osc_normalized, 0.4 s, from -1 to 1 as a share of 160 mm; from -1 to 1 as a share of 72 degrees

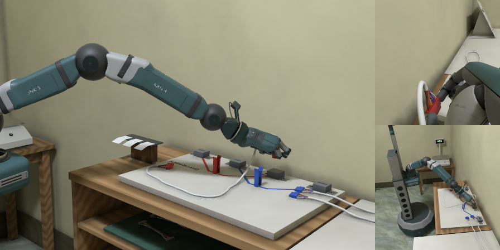R 553 -660 88, 71 -14 -68, -15 -99 5, 13, tips 19 27 108, 18 65 109, 7 46 61. Base. Camera -754 -1106 505, 84 48 -24, 50 -86 2

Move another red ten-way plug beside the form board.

[0.035, -0.006, -0.146, 0.024, -0.036, -0.021, 1.00, 0.000, -0.007, 0.007, 0.002, 0.011, 0.002, 0.000, 0.000, 0.008, 0.000, 0.000, 0.000]
